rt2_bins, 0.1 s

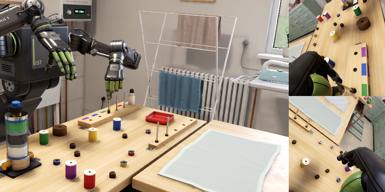R 417 -232 241, 0 0 -100, 100 0 0, 96, tips 15 -12 123, 21 106 124, 4 106 125, -13 107 122, -28 104 102. L 403 64 98, 1 -3 -100, -51 86 -3, 0, tips 14 -38 124, 16 -54 126, 7 -45 66, -10 -42 59, -22 -40 53. Base. Camera 1218 -1018 476, -49 83 -26, 85 53 6

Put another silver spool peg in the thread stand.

0 128 128 128 128 128 128 0 128 128 128 128 128 128 128 128 128 128 128 128 128 128 128 128 128 127 128 128 128 255 128 128 128 128 128 128 128 128 128 128 128 128 128 128 128 128 128 128
